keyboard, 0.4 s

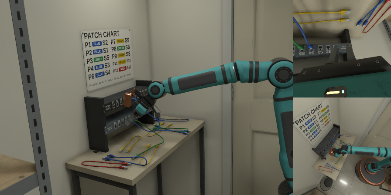R -119 455 1410, -69 72 8, -10 1 -100, 23. Camera 599, -1 23 97, 100 6 0

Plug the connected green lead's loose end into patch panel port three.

> d25 f5 s37 i2 q31 l6
